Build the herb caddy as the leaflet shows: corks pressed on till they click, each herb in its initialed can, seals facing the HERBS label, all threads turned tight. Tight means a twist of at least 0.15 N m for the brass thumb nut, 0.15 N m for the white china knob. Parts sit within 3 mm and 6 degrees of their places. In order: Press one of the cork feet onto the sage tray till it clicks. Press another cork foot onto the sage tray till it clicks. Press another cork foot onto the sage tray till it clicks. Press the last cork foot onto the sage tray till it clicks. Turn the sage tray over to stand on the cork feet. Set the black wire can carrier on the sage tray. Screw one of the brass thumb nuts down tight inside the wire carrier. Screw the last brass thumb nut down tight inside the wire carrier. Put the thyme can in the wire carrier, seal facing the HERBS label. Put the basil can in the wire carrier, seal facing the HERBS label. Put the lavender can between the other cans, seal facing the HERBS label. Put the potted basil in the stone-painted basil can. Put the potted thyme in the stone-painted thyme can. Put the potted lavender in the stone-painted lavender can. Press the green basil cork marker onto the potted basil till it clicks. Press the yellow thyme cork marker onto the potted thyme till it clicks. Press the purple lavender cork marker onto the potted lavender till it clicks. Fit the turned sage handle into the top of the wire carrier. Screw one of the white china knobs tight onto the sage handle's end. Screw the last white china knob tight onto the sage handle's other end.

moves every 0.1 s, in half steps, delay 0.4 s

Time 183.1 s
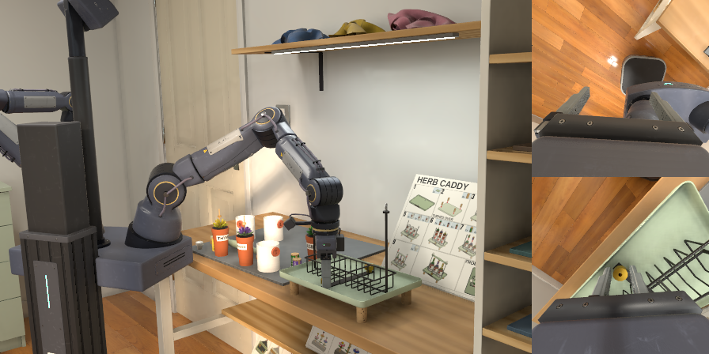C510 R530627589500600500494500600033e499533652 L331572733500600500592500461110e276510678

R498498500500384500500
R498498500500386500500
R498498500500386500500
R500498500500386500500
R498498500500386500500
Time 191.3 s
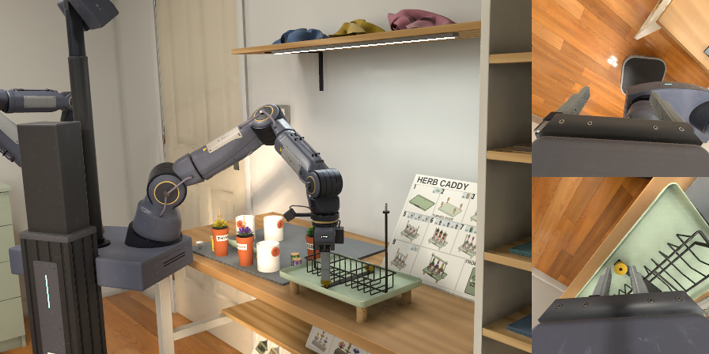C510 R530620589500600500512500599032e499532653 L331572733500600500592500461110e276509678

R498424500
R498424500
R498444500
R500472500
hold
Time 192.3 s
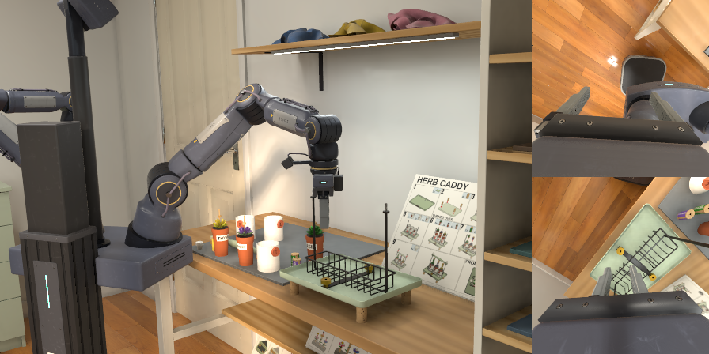C510 R530590589500600500512500599032e489518654 L331572733500600500592500461110e276509678

B478462500
B474455501
B473454501
B475456501
B479464501
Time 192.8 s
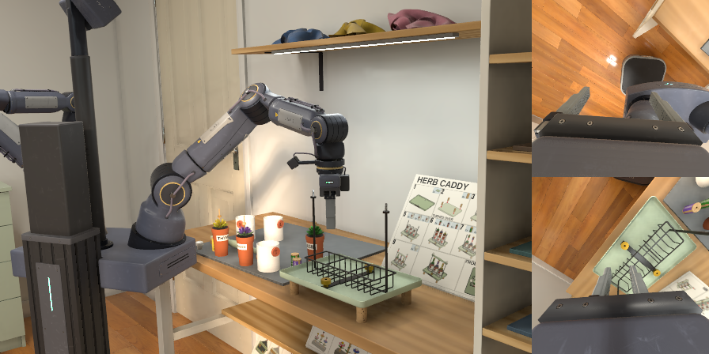C510 R535589583500600500511500599032e493518649 L336572726500600499592500462110e280509672

B485474501
B493488500
hold
hold
hold
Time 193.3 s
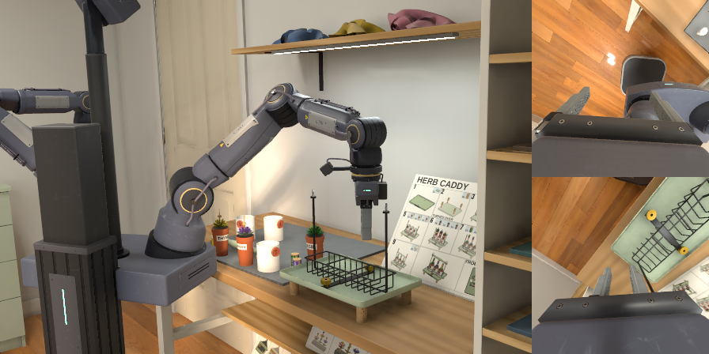C510 R552590562499600500511500599032e509518628 L353572704500600500592500462110e297509651

hold
hold
hold
hold
R495474507500500500540
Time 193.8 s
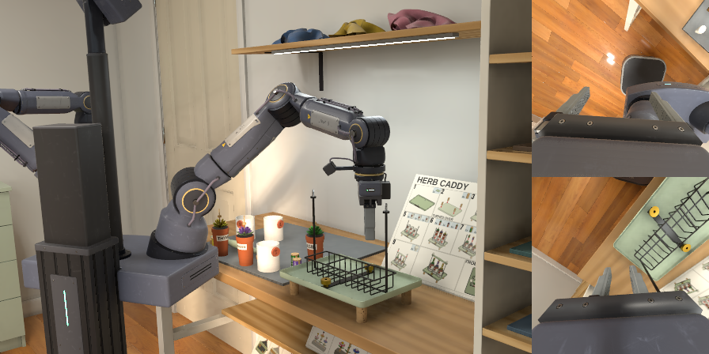C510 R553590561500600500511500599032e511518625 L353572703500600500592500462110e299509648

R488448516500500500540
R472434541500496500540
R458432567500494500540
R450442579502490500540e426446554
R446454581502486502534e445472574
R447464585502480502500e450486583
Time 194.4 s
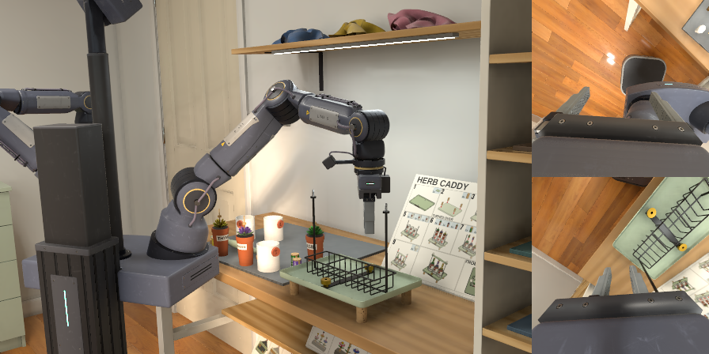C510 R552585562500600500511500599032e508515626 L353572703500600500592500462110e299509648

R444470594504474501500e443490586
R437474601506468501500
R434480608506458499500
R432488610506452499500
R431494612508444499500
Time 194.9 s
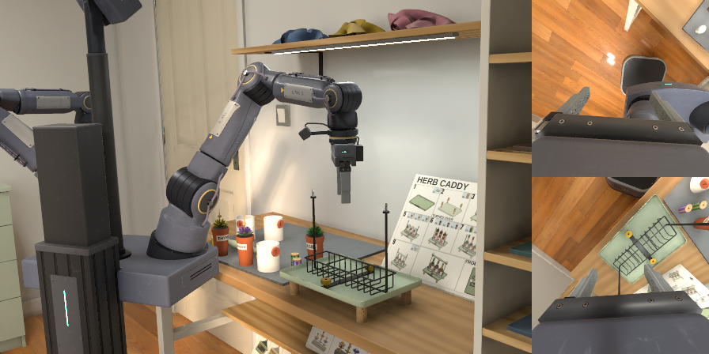C510 R540571582500600501499499600085e491503642 L353572703500600500592500462110e299509648

R431504612510438496500
R432514608510434496500
R434526608509430494500
R436538607509426493500
R439552599509430493500
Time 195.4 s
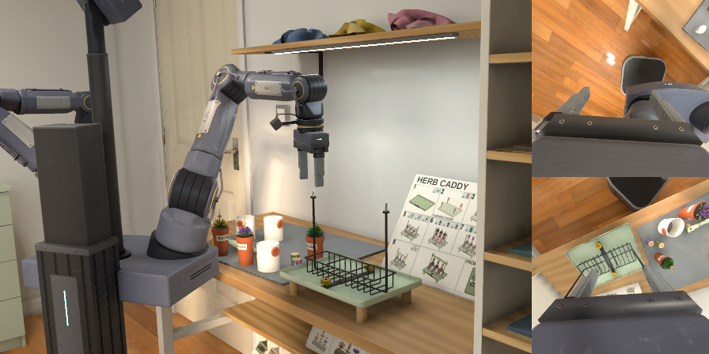C510 R522566611500600506460495591085e470504665 L353572704500600500592500462110e299509648

R443568590509432491500e406504493
R452580579509438491500e426500483
R460596567509444491500
R471606549507456493500
R483608531505470495500
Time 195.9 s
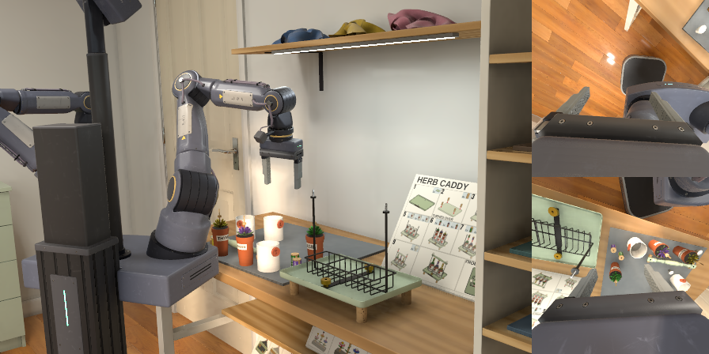C510 R504575640500599514412493548085e440507675 L353572704500600500592500462110e299509648

R489604518503482495500
R495580507
R500554500
R502524498502500500500
hold
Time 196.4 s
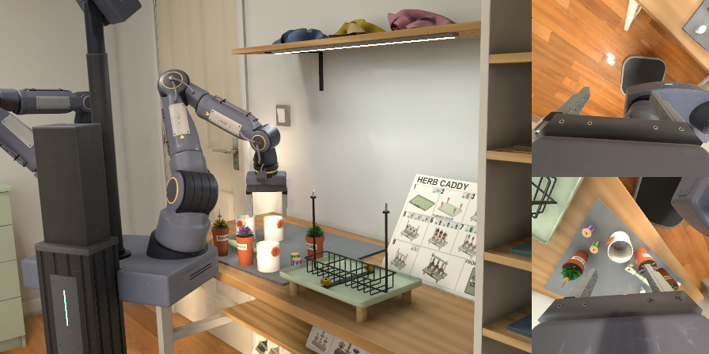C510 R494602657499598520400499502085e433505671 L353572704500600500592500462110e299509648

hold
R500500498
R502508498
R503526495
R503540495
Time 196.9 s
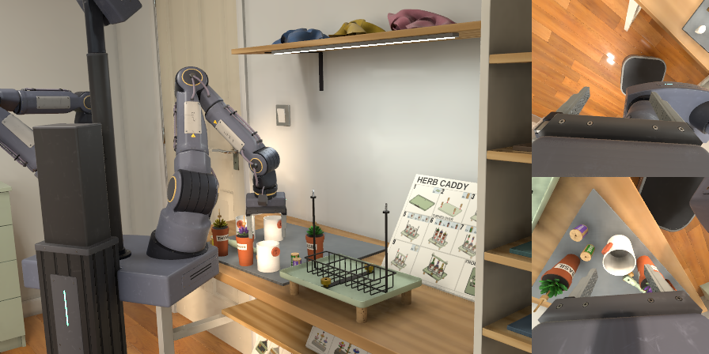C510 R494614658500598521400500499085e443504671 L353572704500600500592500462110e299509648

R502546498e551514514
R502538498e541514514
R500518498e519506507
R500504498500502500500e504500501
Re500498500
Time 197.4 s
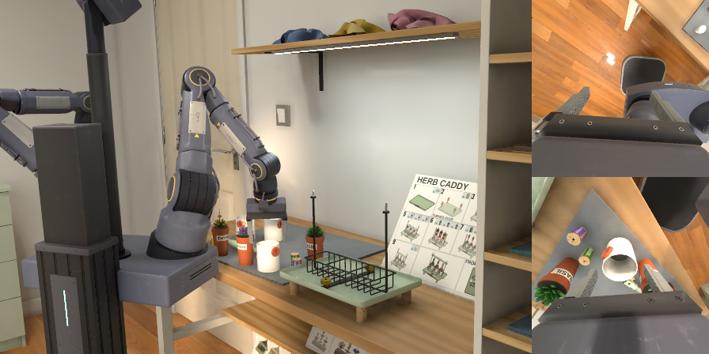C510 R494620657500598521400500499085e449504672 L353572704500600500592500462110e299509648

R500498498500500500500
R500498500500500500494
R500500500
hold
hold
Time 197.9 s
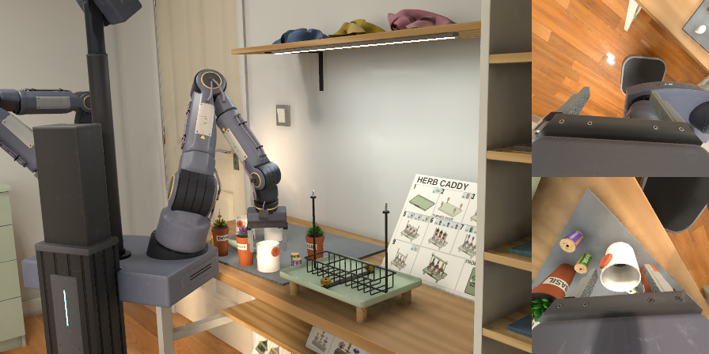C510 R494625657500598521400500500085e455507674 L353572704500600500592500462110e299509648

R500498498500500500494
hold
R500500498500500500494
hold
R502500498500500500494
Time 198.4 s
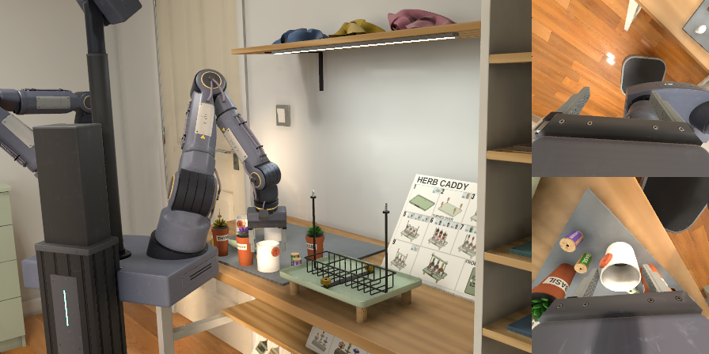C510 R494625657500598521400500500075e454507674 L353572704500600500592500462110e299509648

hold
R500498500500500500494
hold
R500490498
R500466498
